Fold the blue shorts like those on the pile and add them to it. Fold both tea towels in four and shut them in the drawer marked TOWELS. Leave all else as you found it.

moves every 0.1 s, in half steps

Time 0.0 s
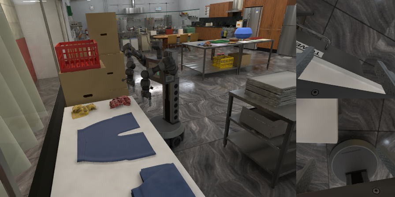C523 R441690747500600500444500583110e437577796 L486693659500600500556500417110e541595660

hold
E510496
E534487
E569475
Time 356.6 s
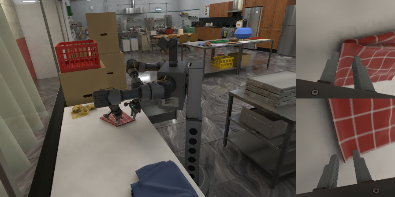C523 R457689593474595518447470579026e462592628 L429689575498594534447470579026e428603494

R500452500495486493500e503452528 L502452491492514500500
R489458508499474492506 L497458496493526503505
R477464519500466492500 L494464501493534505500
R469466528502462491504 L494464503493538507503
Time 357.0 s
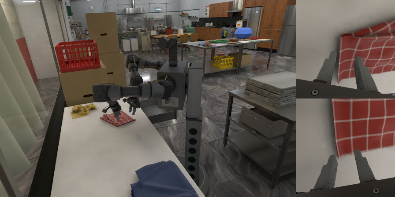C523 R454681595477596513432474569036e462584635 L428681574501596530462473589036e428595496

R458468538502462491500 L495468505493538507500
R451470544500462492503 L493470507493538507503
R444470547500462492500 L491472508493538507500
R440474550500462492503 L491474508493538507504e499466529
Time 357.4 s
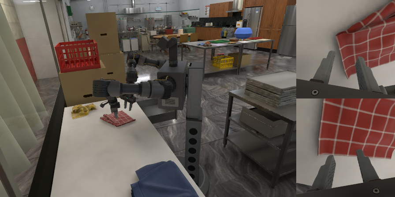C523 R445675604480598508416478549042e462579649 L427675576504597525488476596043e428589500

R438476550502462491500 L493476507493538507500e499468529
R440480548501462494504 L493480505493536507503e501468524
R443484541501460494500 L493484507493536507500
R446486537501460494503 L493486507493536507503
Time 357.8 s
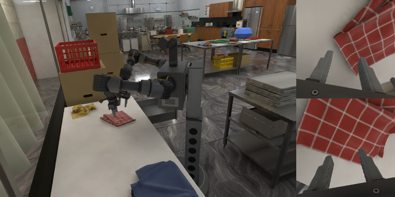C523 R433672613483598504405483526049e464576660 L425672577504598519513480597049e428583505

R449488532502462491500e507486517 L495488507493538507500
R450490528502462491503 L497490505495538507504
R449492522501462494500 L497492505495538507500
R448492518501462494504 L497494505493536507503
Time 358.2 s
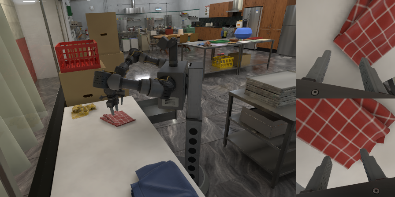C523 R423670618488599501401488500056e465575662 L425670578504599515539485591056e428580510

R446492518501462494500 L499494506493538507500
R446494516502462491503 L500492508493538507503
R446496514502462491500 L501492508493538507500
R445496508503462493503 L501494508494536509504
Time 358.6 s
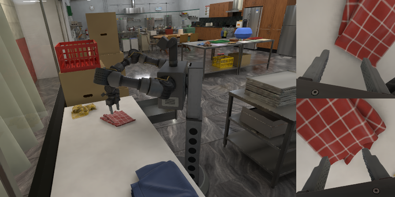C523 R413669621494600500403494475062e464576657 L425668579502600509561492579063e428577515

R442496507501462494500 L501496508495536507500
R442496507501462494503e489530441 L501498508495536507500
R448498506501466494500e488540439 L501498508495532507500
R458500504501472496500e490542437 L501498506495528507503
